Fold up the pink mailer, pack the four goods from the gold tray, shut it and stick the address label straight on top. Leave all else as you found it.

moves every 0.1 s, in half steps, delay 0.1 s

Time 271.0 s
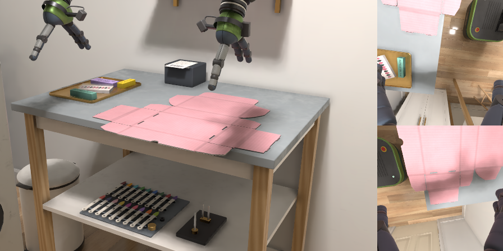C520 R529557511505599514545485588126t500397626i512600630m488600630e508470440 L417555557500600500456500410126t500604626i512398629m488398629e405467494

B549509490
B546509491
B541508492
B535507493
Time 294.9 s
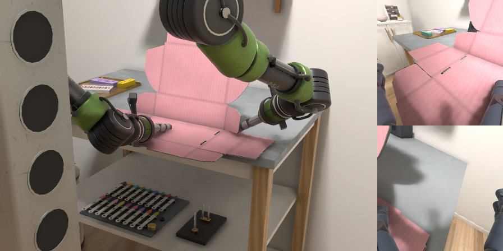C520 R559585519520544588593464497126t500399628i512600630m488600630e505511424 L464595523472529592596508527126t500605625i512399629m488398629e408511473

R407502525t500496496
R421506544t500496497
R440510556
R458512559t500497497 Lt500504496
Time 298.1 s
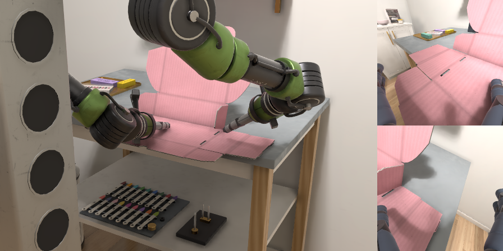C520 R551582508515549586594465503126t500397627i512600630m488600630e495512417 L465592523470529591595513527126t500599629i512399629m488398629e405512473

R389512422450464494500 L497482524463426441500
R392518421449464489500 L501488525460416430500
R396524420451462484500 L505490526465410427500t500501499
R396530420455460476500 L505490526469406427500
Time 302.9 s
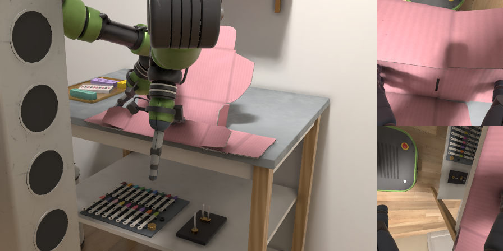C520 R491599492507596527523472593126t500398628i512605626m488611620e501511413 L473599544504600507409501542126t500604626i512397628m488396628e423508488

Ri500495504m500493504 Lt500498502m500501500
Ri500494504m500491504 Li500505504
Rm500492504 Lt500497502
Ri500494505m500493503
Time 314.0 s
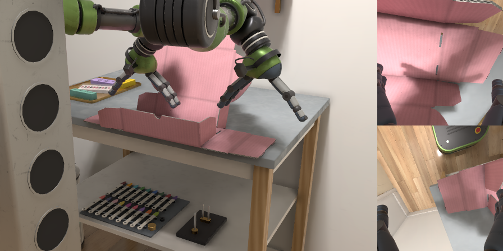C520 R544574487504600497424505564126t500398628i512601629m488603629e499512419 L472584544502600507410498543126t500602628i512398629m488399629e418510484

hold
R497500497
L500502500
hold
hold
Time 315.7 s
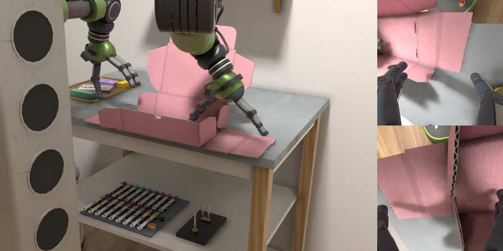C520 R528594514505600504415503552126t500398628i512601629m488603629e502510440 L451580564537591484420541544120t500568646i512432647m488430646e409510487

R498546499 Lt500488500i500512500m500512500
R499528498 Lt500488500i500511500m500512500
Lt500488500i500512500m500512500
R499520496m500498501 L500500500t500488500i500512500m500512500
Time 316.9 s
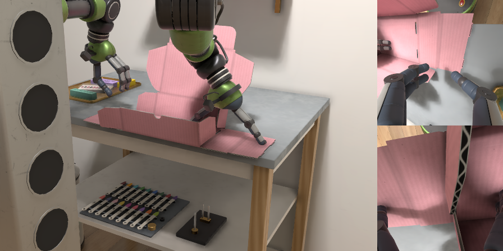C520 R527599516504600507414500552126t500397626i512604627m488602628e502509443 L451580564537591484420541545042t500530646i512471647m488471647e409510487

Lt500491498i500507499m500505499
Ri500497502 Lt500497499i500502499m500502499
Lt500501500i500501500m500501500
hold
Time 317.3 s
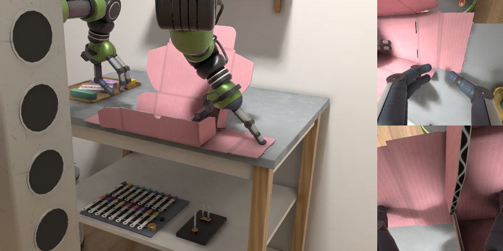C520 R527599516504600507414500552126t500397626i512603628m488602628e502509443 L451580564537591484420541545032t500523645i512475646m488475646e409510487

Ri500497502 L513506520494498498500
L535516558487492494500
Ri500497502 L557526590483494493500
L573532607487500496500
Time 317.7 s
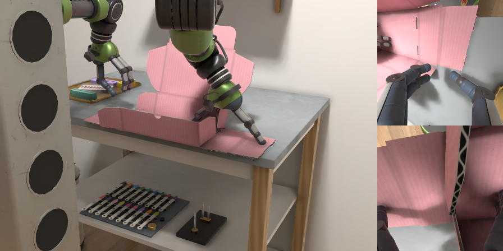C520 R527599516504600507414499552126t500397626i512603628m488602629e502509443 L454582568539590481420543541036t500527645i512474647m488474646e411510491

L579536579487506501500
L583540530485506500500
Ri500497503 L562538489488502499500
Rt500501501i500496503 L526526474497500495500
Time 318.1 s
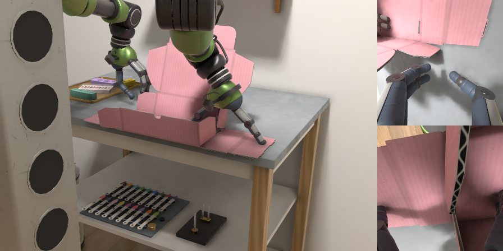C520 R527599516503600507414499552126t500396626i512603628m488602629e502509443 L466588579540588473421548539036t500527645i512474647m488474646e422501513

L491514472511500497500
L469506470525500501500
L460502457535500508500
Rt500502502 L459496440546498513500
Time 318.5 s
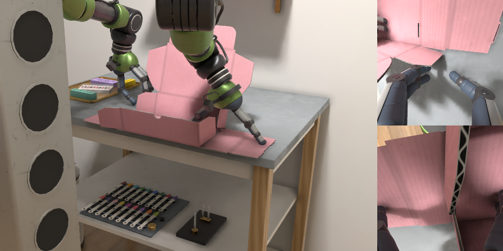C520 R527599516503600507414499552126t500396626i512603628m488602629e502509443 L465590575541589478422546542036t500527645i512474647m488474646e421502510

Ri500496503 L467488420549496516500
Rt500503502 L480482403547494516500
Rt500503503 L503480397540494512500i500499500
Rt500503503 L528482396529496506500
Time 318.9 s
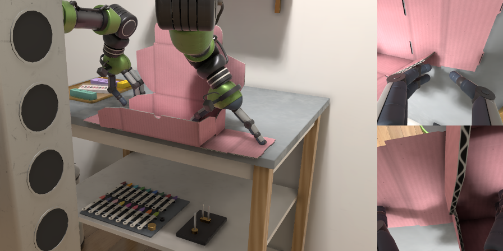C520 R527599516503600507414499552126t500396626i512603628m488602629e502509443 L460589564533594503418527550035t500527645i512475647m488474646e412510487

Rt500503503 L550488408520498504500
Ri500495503 L564494429i500498500
Rt500504504 L572498452504500499500
Rt500505503m500500499 L574502474
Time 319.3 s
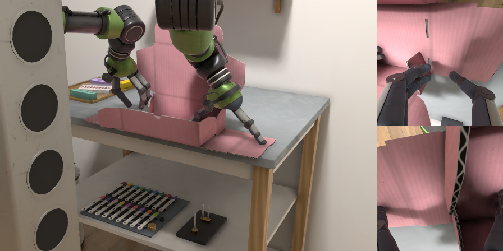C520 R527599516503600507414499552126t500395625i512602628m488602629e502509443 L467587550530594514416520551035t500527645i512474647m488475646e405512475

Rt500505504i500496503m500501499 L568504488
Rt500506504 L558504500i500501500
L542502506
Rt500504503m500501499 L526502505500500500500m500498501
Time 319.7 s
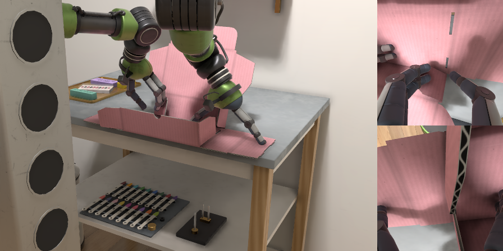C520 R527599516504600507414500552126t500397627i512603628m488602628e502509443 L478587548531594514416520551036t500527645i512474647m488475646e409511478

R500520494
hold
hold
Rt500503502i500494505
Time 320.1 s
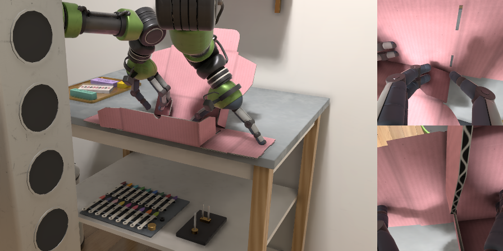C520 R527599516504600507414500552126t500398627i512604627m488603628e502509443 L480587548531594514416520551036t500527645i512474647m488474647e412511480

hold
Rt500502502i500493505
L484500497498496508500t500509500i500491500m500490500
Ri500492506 L456500494496490520500t500517500i500483500m500479499
Rm500499500 L413494491494484529500t500524500i500476500m500468498
L370482498492480533500t500527500i500473500m500460495
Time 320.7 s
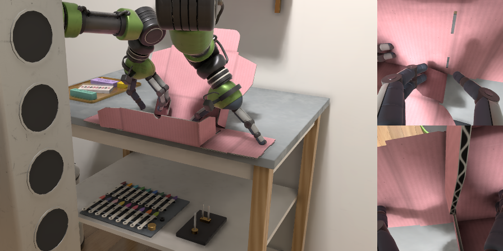C520 R527599516503600507414499552126t500396626i512603628m488602628e502509443 L476587548526596514414516549058t500538646i512464647m488462647e412511480

L337468503488478534500t500526500i500476500m500459493
Ri500493505m500501499 L319458506488478534500t500524500i500476500m500469494
Rt500505504 L324460491485482529500t500525494i500474494m500480494
Ri500493505 L342474463483490522500t500528487i500470487m500486492
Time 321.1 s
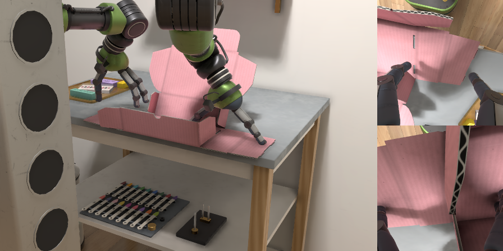C520 R527599516503600507414499552126t500396626i512602628m488602629e502509443 L451582548507599510407503538126t500570646i512433647m488417641e406512476

Rm500501499 L368488439485494515500t500530481i500469482m500483488
Rm500501499 L392496427487498509500
L414500423494496507500t500512491
Rm500501499 L432506420498492506500t500504497
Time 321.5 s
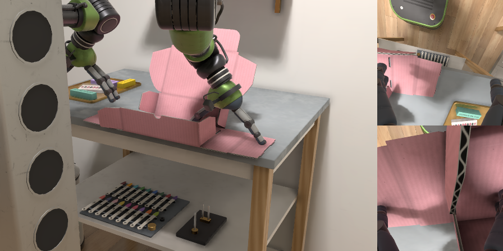C520 R527599516503600507414499552126t500397626i512603628m488602629e502509443 L430580539499600502406499535126t500600629i512400631m488401631e397511465

L449522423503488505500m500497498
L469544433505486506500
L490568449
L507590469499494504500
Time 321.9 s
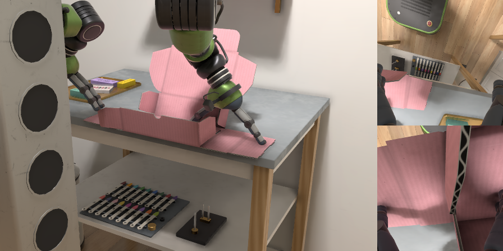C520 R527599516504600507414499552126t500397627i512603628m488602629e502509443 L422584527496600503404496529126t500603627i512398629m488398628e389509455

L513584485495498503500
L512558495
hold
Ri500492506 L504508501
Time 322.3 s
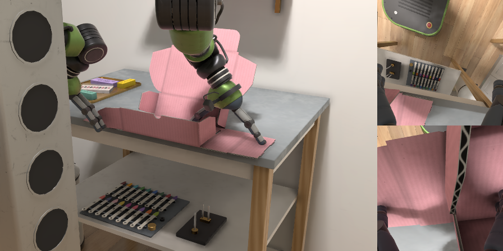C520 R527599516504600507414499552126t500397627i512603628m488602628e502509443 L423596524495600502404495527126t500603627i512398629m488397628e390509458

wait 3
Ri500491506
hold
L501500502
hold
hold
L496500528
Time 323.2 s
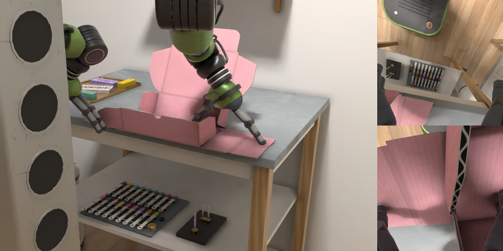C520 R527599516504600507414499552126t500397627i512603628m488602628e502509443 L423596524495600502404495527126t500603627i512398629m488397628e390510459

Ri500491506 L492500556
L505496585
L528492598
L561488591
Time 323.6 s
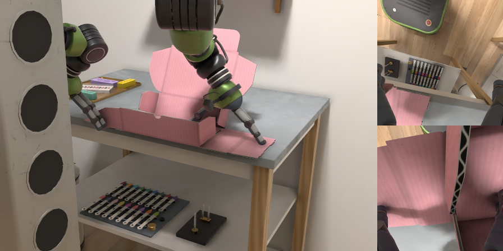C520 R527599516504600507414499552126t500397627i512603628m488602628e502509443 L422596531495600501404495527126t500603627i512398629m488397628e394510461

L587486573
L600488542
Rm500501499 L600492514
L589498488500500500500
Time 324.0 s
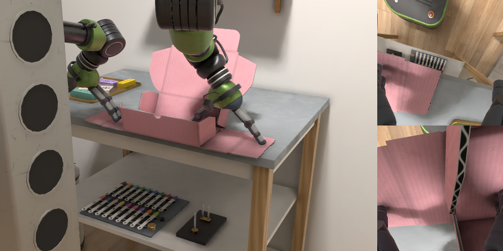C520 R527599516503600507414499552126t500397627i512603628m488602628e502509443 L433594543495600502404495528126t500603627i512398629m488398629e403512473

L575504472
L557508460
L546508455
L531508457i500498498
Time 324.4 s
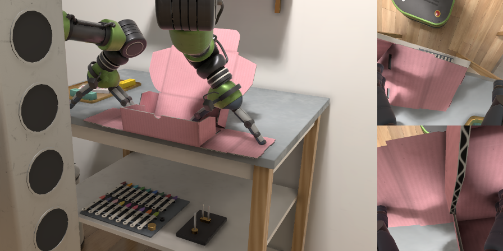C520 R527599516503600507414499552126t500397627i512603628m488602628e502509443 L446594541495600502404494528126t500603627i512399630m488398629e408511478

L521508462
L512506474i500498498
L503502488
L492498514i500497498
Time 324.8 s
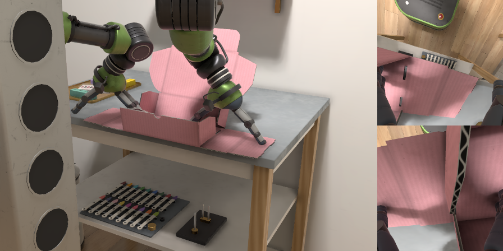C520 R527599516503600507414499552126t500397627i512603628m488602628e502509443 L450596534495600502404494528126t500603627i512399629m488398629e408511477

Rt500505504i500491507 L481494538
L464492552
L451490554
Ri500490507 L438490542
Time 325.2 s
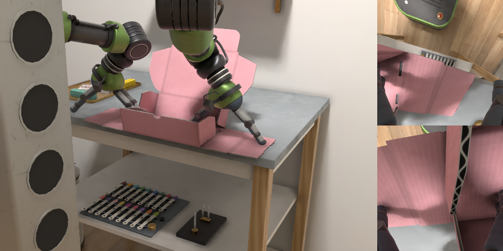C520 R527599516504600507414500552126t500397627i512603628m488603628e502509443 L448595538495600501404495527126t500603627i512396627m488398629e408511478

L430492526502496499500i500501501
L424504490507476483500i500502501
Ri500489507 L422518454512450464500
L429532423513428449500
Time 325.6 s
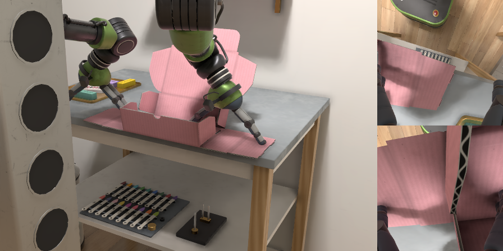C520 R527599516504600507414500552126t500397627i512603628m488603628e502509443 L437594543497600502403497525126t500603627i512397628m488398629e404512475

L442542404510418443500
Rt500504503i500490507 L453546395505410445500
L461550389504406451500
L475558391504400464500
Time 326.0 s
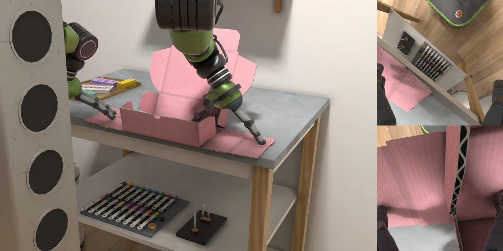C520 R527599516504600507414499552126t500397627i512602628m488602628e502509443 L427600530523597512404525485126t500603627i512399630m488398629e394510456

L488568399505396474500
L497576418501394484500
L502574444496398491500
L519550499495426494500
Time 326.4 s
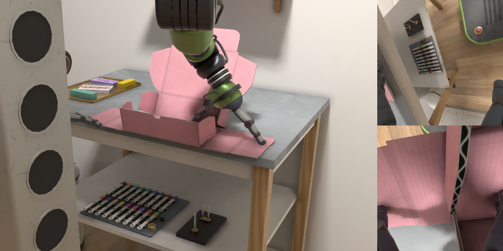C520 R527599516504600507414499552126t500397627i512603628m488602628e502509443 L425610514528591530432541439126t500603627i512399630m488398629e388506444

L533518545
L535484558498484499500
L522460546498498499500
L504446537500514500500
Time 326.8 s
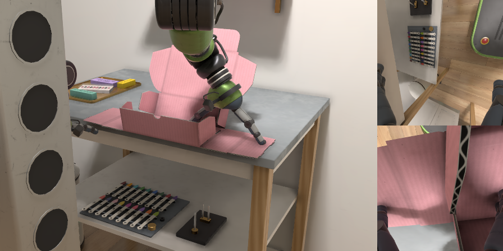C520 R527599516504600507414499552126t500397627i512603628m488602628e502509443 L428615517520591536456541420126t500603627i512399630m488398629e389508450

L491438539500530500500
L486442540500538500500i500498498
Rt500503503 L485446537500542500500i500497498
L489450536500544500500i500496497
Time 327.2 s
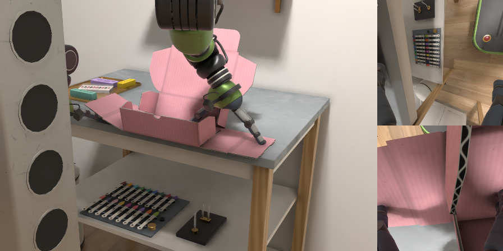C520 R527599516504600507415499552126t500397627i512603628m488602628e502509443 L428606522524591533448541425126t500603627i512401631m488398629e391508449

L494448536502546501500i500495496
L498448535501548502500
Rt500505504 L503448534501550502500i500496496
L511448532499550502500
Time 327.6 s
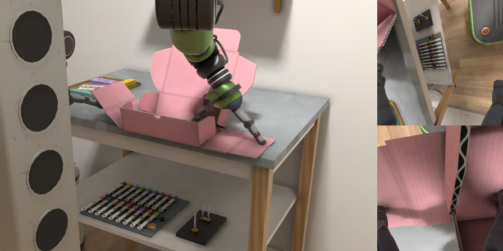C520 R527599516503600507415499552126t500396626i512602628m488602628e502509443 L426598528531591527431541440126t500603627i512398629m488398629e394508448

Rt500506505m500501500 L516452530500548500500
L515466521500536500500
Li500496497
Rm500498501
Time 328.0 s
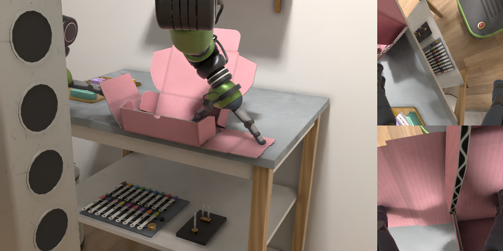C520 R527599516503600507415499552126t500397626i512602628m488604628e502509443 L428591532537591518418541460126t500603627i512399629m488398629e395509451

L504498501i500496497
hold
Li500498498
Rm500498501 Li500499498
